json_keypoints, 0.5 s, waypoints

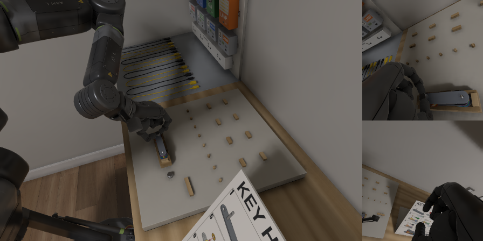R 298 46 563, 0 0 -100, 100 0 0, 11, tips 18 29 106, 17 65 108, 6 44 74, -10 40 66, -21 39 60. L 352 216 67, 0 0 -100, -73 -68 0, 3, tips 19 -33 106, 21 -58 109, 7 -43 64, -10 -41 57, -21 -41 52. Base. Camera 472 -204 533, -8 71 -70, 99 -1 -12
{"right": {"points": [298.7, 46.7, 682.6, 282.9, 46.2, 562.7, 314.0, 46.2, 562.6], "thumb": [17.6, 28.5, 106.4], "index": [17.4, 65.3, 107.7], "middle": [6.1, 43.8, 74.2], "ring": [-10.2, 40.0, 66.3], "little": [-21.0, 39.1, 60.0]}, "left": {"points": [351.4, 215.8, 186.8, 343.3, 208.2, 66.8, 359.8, 223.6, 66.8], "thumb": [19.0, -33.2, 106.3], "index": [20.6, -58.1, 108.5], "middle": [6.7, -43.4, 63.9], "ring": [-9.7, -40.9, 57.2], "little": [-21.4, -40.6, 52.0]}, "base": [0.0, 0.0, 0.000]}

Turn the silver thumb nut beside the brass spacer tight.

{"right": {"points": [298.4, 46.3, 682.7, 282.5, 45.9, 562.8, 313.8, 45.9, 562.7], "thumb": [17.8, 27.8, 106.5], "index": [17.3, 65.4, 107.7], "middle": [6.1, 43.9, 74.8], "ring": [-10.3, 40.8, 65.9], "little": [-20.4, 38.8, 59.9]}, "left": {"points": [351.5, 215.9, 184.9, 343.1, 211.2, 64.8, 360.2, 221.5, 64.9], "thumb": [20.0, -47.7, 98.9], "index": [21.1, -43.4, 98.6], "middle": [6.7, -45.6, 62.6], "ring": [-10.7, -42.3, 55.8], "little": [-21.4, -41.6, 51.1]}, "base": [0.0, -0.1, 0.000]}
